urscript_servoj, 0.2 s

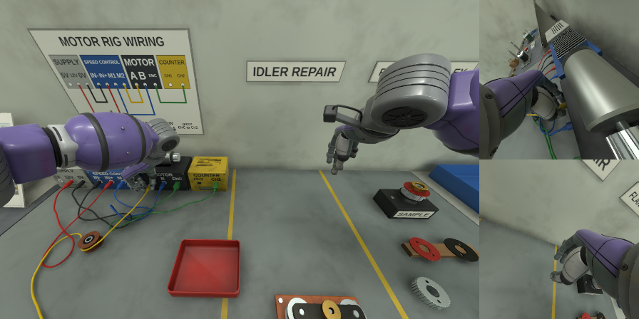R joints 152 75 -110 130 -113 90 -97, 456 -309 193, 0 0 -100, 87 -50 0, 26, tips 15 26 124, 23 67 125, 6 67 125, -10 40 66. L joints 124 22 -114 69 75 -96 130, 612 218 48, -2 0 -100, -10 -99 0, 8, tips 14 -35 125, 24 -58 126, 6 -57 125, -10 -41 60. Torso joints 400. Base. Camera 183 -16 445, 79 -15 -59, -18 -98 0
servoj([2.6516, 1.3016, -1.9277, 2.2722, -1.9663, 1.5643, -1.6880]) # right
rq_move(185) # right
set_thumb([0.015, 0.026, 0.124]) # right
set_index([0.023, 0.067, 0.125]) # right
set_middle([0.006, 0.067, 0.125]) # right
set_ring([-0.010, 0.040, 0.066]) # right
servoj([2.1620, 0.3855, -1.9828, 1.2026, 1.3029, -1.6822, 2.2768]) # left
rq_move(234) # left
set_thumb([0.014, -0.035, 0.125]) # left
set_index([0.024, -0.058, 0.126]) # left
set_middle([0.006, -0.057, 0.125]) # left
set_ring([-0.010, -0.041, 0.060]) # left
set_torso([0.400])
set_base([0.000, 0.000, 0.0000])

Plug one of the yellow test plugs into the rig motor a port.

set_middle([0.006, 0.068, 0.125]) # right
servoj([2.1667, 0.4094, -1.9868, 1.2547, 1.2806, -1.6617, 2.2885]) # left
rq_move(212) # left
set_thumb([0.015, -0.031, 0.125]) # left
set_index([0.024, -0.062, 0.125]) # left
set_middle([0.006, -0.062, 0.125]) # left
set_ring([-0.010, -0.040, 0.065]) # left
set_base([0.000, 0.000, 0.0002])
